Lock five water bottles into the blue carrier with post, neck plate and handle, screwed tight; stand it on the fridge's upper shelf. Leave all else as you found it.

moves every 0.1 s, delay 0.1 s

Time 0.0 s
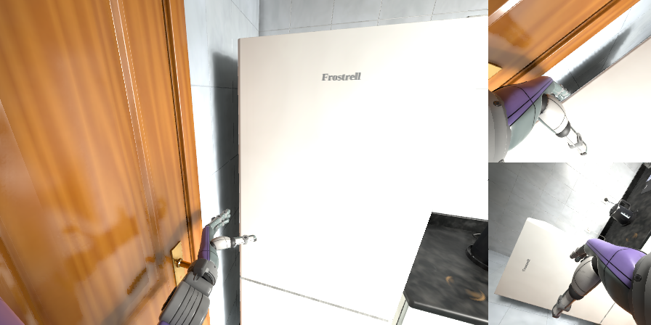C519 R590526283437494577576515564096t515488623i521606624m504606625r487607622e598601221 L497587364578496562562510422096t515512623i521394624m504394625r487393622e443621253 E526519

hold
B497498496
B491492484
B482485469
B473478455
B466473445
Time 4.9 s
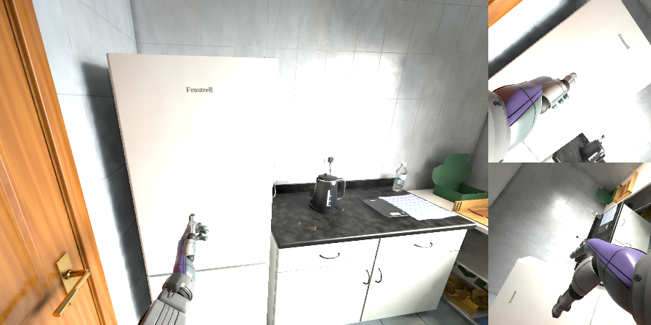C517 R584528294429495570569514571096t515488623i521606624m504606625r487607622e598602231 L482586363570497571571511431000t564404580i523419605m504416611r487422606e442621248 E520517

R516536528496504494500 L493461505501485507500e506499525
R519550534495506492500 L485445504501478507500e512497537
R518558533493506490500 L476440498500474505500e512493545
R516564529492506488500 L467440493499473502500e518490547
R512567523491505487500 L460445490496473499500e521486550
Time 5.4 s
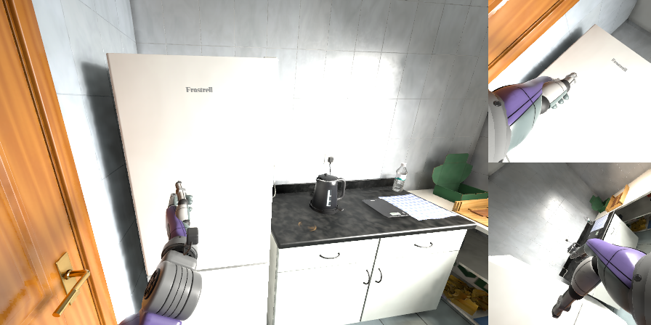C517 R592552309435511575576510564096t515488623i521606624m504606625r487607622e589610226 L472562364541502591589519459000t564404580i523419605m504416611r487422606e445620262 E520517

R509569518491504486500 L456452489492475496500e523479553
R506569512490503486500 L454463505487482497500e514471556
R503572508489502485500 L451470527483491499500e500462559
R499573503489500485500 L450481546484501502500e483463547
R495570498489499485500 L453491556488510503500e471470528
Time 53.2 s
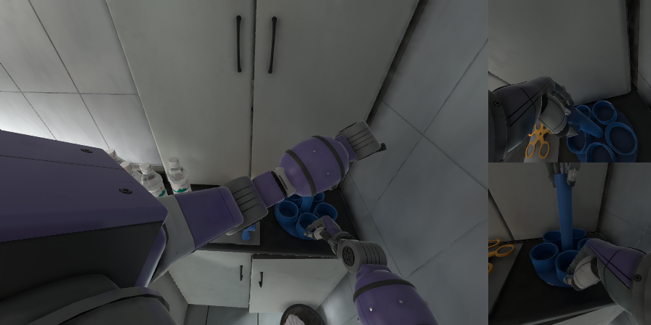C540 R555653338451583527548500588000t515541623i516553625m506545563r490543556e568602230 L559612365501600500539499408041t515481624i524426626m507426626r490460566e502582311 E540540

hold
hold
L499500499499500500500t500498500i500502500m500502500
Lt500495500i500506500m500505500
L499501500499500500500m500505500
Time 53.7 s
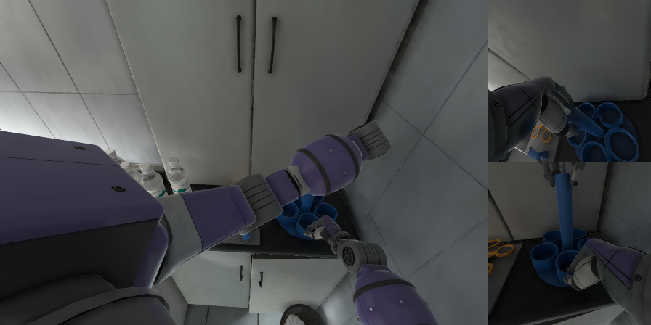C540 R555653338450583527548500588000t515541623i516553625m506545563r490543556e568602230 L559612365500600500550500414039t515480624i524427626m507427626r490460566e505580310 E540540

Lt500495500i500506500m500506500
Rt505525488i505474487 L500500500t500496500i500501500m500506500
Lt500501500m500506500
Lt500493499i499505499m500503499
L500500500500504500500t501480494i499512497m499508496r500500497
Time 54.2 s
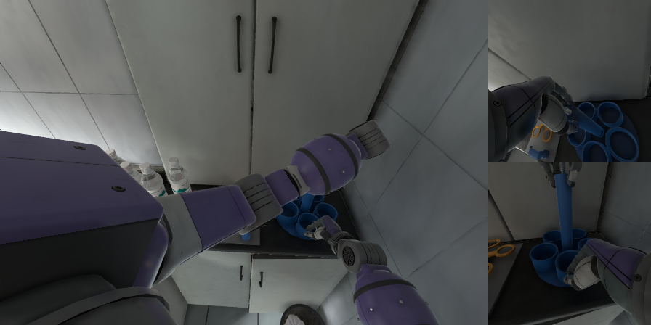C540 R555653338451583527548500588000t515541623i517553625m506545563r490543556e568602230 L559612365500600499550500414030t515477625i524431626m507433626r490460566e505580310 E540540

L501500500500522500500t502472491i498515496m499512494
L500500500500542499500t502474492r500500497
L499500499500551499500i498515496m500512495r500500497e451516514
L499500499500552500500t502471490i498517495m500514495
L500500500499553500500t503468488i498519494m500516494r500500497
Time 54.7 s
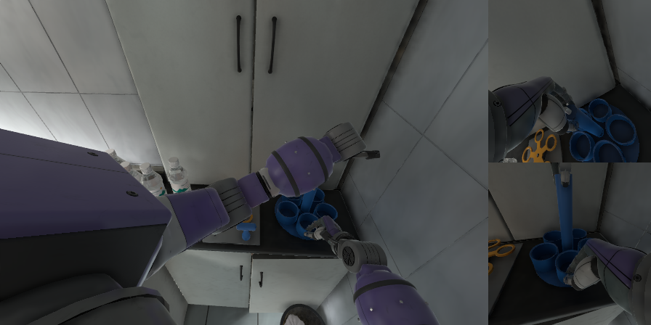C540 R555653338451583527548500588000t515541624i517553625m506545563r490543556e568602230 L559612365499600500481500402026t516474624i524432626m506434625r490460561e487586315 E540540

L500500499499553499500t503465485i497520493m499517492r500499497
L500500499499553499500
Rt506527487i505475487 L500500499499553499500r500499497
L500500500499553499500t503466486i498521493
L500500500499552499500
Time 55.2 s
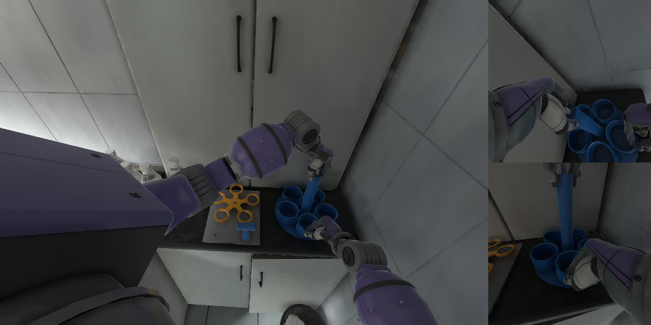C540 R555653338451583527548500588000t515541624i517552625m506545563r490543556e568602230 L559612365499600500408499461025t516473624i523432626m505434625r490458557e473581323 E540540

L500500500499553500500r500499499
L500499499499550500500
L500499498499531499500
hold
L499499499499502500500
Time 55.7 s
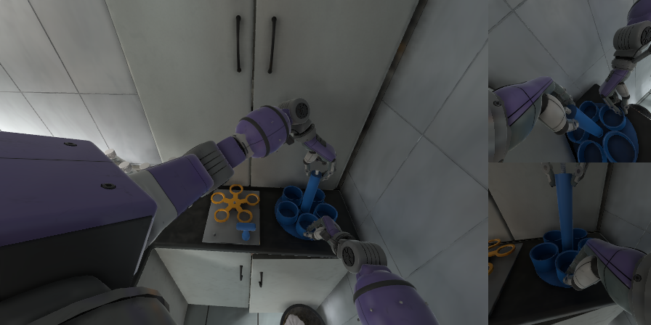C540 R554653338450583527548500588000t515540624i517552625m506545563r490543556e567602229 L559612365500600500404500527025t515473624i524432626m505434625r490457556e481572327 E540540

hold
L500500500
Lt502474491i498516496m500513495
Lt501491498i499505499m500505499
Lt500501500i500499500m500499500
Lt500501500i500499500m500499500
Lt500501500i500498500m500498500
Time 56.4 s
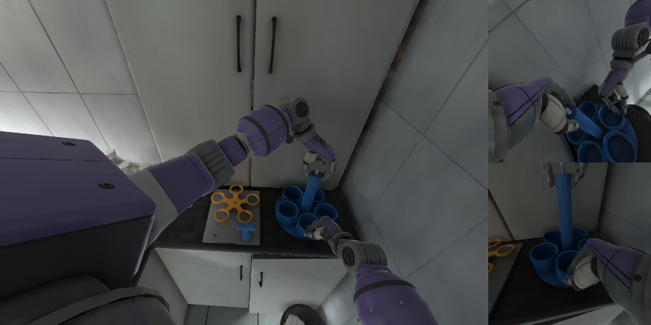C540 R554653338450583527548500588000t515541624i517552625m506545563r490543556e568602230 L559612365500600499404501528028t515475624i524432626m505433626r490457556e482572327 E540540

L500500500t501501500i500498500m500498500
Lt501505499i500495499m500495499r500501502
Lt501507499m501493499r500501505
Lt500504500i500497500m501495500r500502506
Lm501498500r500501506
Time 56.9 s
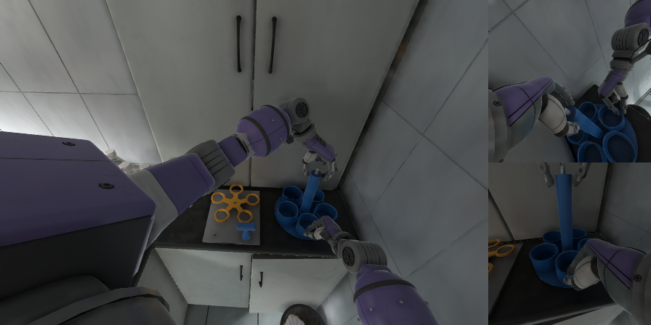C540 R555653338451583527548500588000t515541624i517552625m506545563r490543556e568602230 L559612365500600499404500528040t515481624i524426625m505426625r490459559e482572327 E540540

L500500500500496500500r500501505
L500500500500479501500t500499500
L499501500501460501500t500499500r500500502
L499500500501452500500
L500500499500451500500
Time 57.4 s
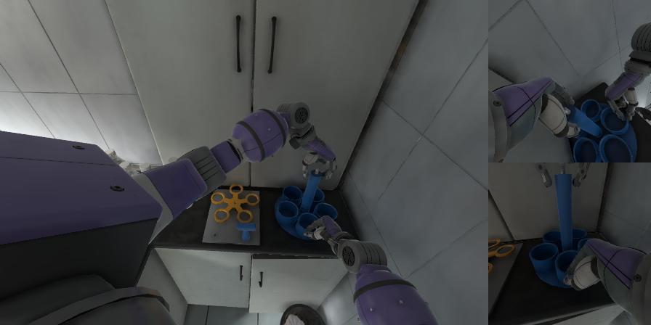C540 R555653338450583527548500588000t515541624i517552625m506545563r490543556e568602230 L559612365499600500400499497041t515481624i524426626m506425625r490460565e476576325 E540540

L501500499500451500500
L501500499500450500500
L501500500500450500500
L501500500500449500500
L500500500500451501500
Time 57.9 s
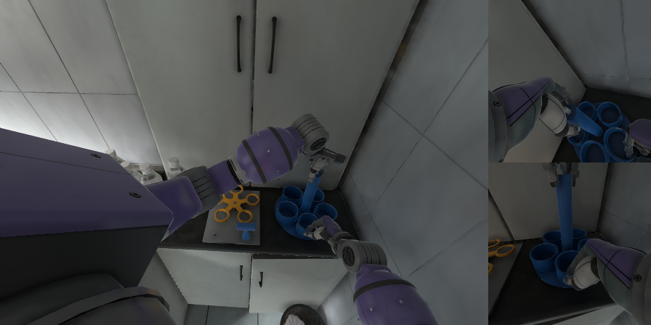C540 R555653338451583527548500588000t515541624i517552625m506545563r490543556e568602230 L559612365500600499443499418041t515481624i524426626m506425625r490460566e477584320 E540540

L500500500500450501500
L501500499500449502500
L501500499500454502500
L500500499500472502500
L500501499500490501500
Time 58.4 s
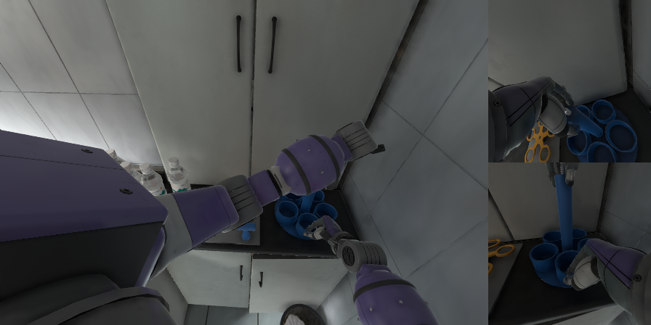C540 R554653338450583527548500588000t515541624i517552625m506545563r490543556e567602230 L559612365501600499536499407041t515481624i524426626m506425625r490460566e501582312 E540540

L499501499500498501500
hold
Lt500498500i500504500m500502500
Lt500496500i500506500m500504500
Lt500496500i500506500m500504500
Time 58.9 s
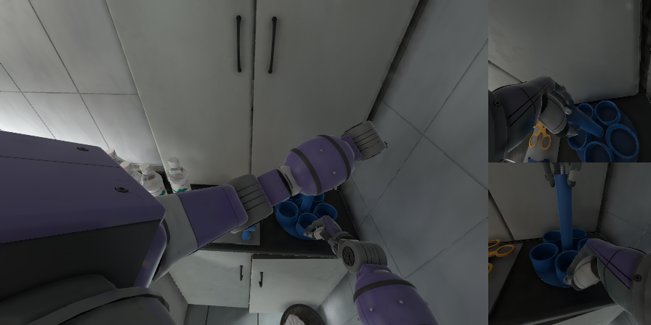C540 R555653338450583527548500588000t515541624i517552625m506545563r490543556e568602230 L559612365500600500540500408040t515480624i524426626m506425625r490460566e501581312 E540540

Lt500496500i500506500m500504500
L500500500501500500500t500496500i500501499m500504500
Lm500504500
Lt500501500m500504500
Lt499500500m501500500
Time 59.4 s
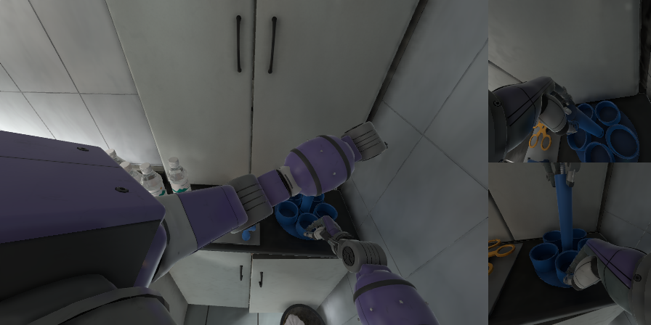C540 R555653338450583527548500588000t515541624i517552625m506545563r490543556e568602230 L559612365500600500540500408030t515476624i524431625m506432625r490460566e501581312 E540540

L500500500500503500500t501486497i499506499m500505498r500500499
L500500500499521500500t503472491i498513497m500511495r500500497
L500500500499540500500t504464486i498517495m499516493
L499500500500549500500i498518494r500500497
L499499500500550500500m499517493r500500497e456504515
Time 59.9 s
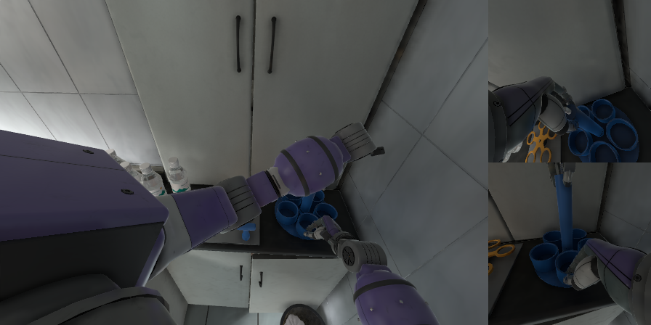C540 R555653338450583527548500588000t515541624i517552625m506545563r490543556e568602230 L559612365499600500501500400026t516473624i524432625m506433624r490460563e489586315 E540540

L500499500499550500500
L500499500499550499500r500500497
L500499499499550499500
L500499499499550499500r500499497
L500500500499549499500
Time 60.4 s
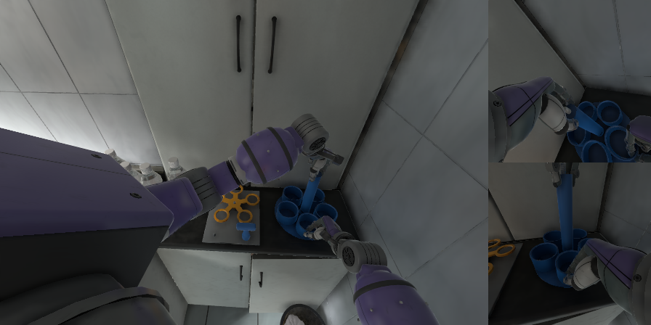C540 R555653338451583527548500588000t515541624i517552625m506545563r490543556e568602229 L559612365498600500420499440025t516473624i524432625m505434624r490460559e473582322 E540540

L500500500499551500500
L500499500499550500500t502467486r500499499
L500499499499547499500
L500499499499529499500
L500499499499511500500r500499499
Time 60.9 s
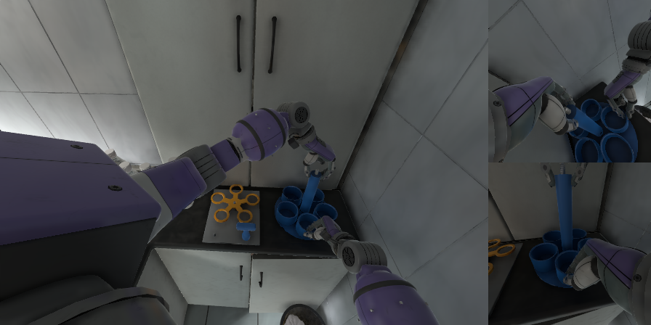C540 R554653338450583527548500588000t515540624i517552625m506545563r490543556e568602229 L559612365500600500403500523025t515473624i524432625m505434624r490458557e481572327 E540540

L500499499
hold
Lt503474491i498514496m501512495
Lt501491498i499505499m500504499
Lt500501500i500499500m500499500
Lt500501500i500499500
Lt500501500i500498500m500498500
